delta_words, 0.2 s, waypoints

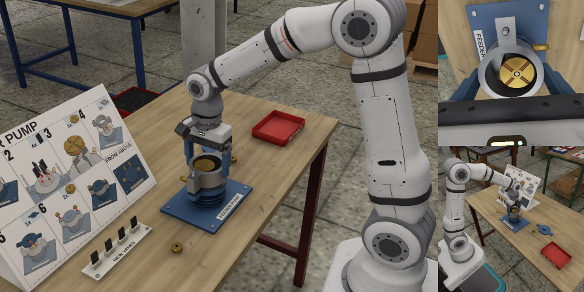R -25 616 855, 1 100 0, -86 1 51, 92. Camera 725, 0 55 84, 100 0 0

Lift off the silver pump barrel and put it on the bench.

R up 29 tipaway 0 close 10
